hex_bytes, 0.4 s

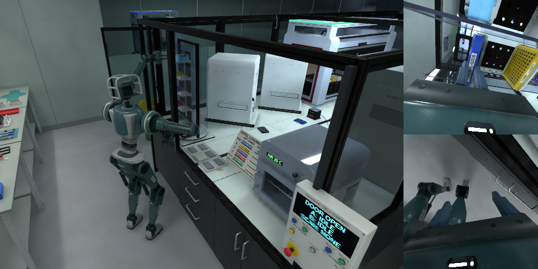R -297 1183 1898, -1 100 0, 98 1 -19, 94. L -307 448 2324, 89 2 46, -2 100 -1, 13. Base. Camera 1254, 0 48 88, 100 0 0

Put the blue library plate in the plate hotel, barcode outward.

80080080080080080024C7F884E84D7E37FA802EF0800800800
